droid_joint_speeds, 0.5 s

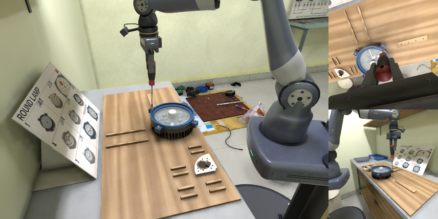R joints 8 34 61 0 85 148, 567 -70 250, 0 0 -100, 41 -91 0, 31. Torso joints 501. Camera 384 696 545, 15 -84 -52, -99 -16 -2

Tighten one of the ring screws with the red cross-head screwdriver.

[0.01, 0.02, -0.03, 0.01, 0.02, -2.11, 0.80, 0.000]
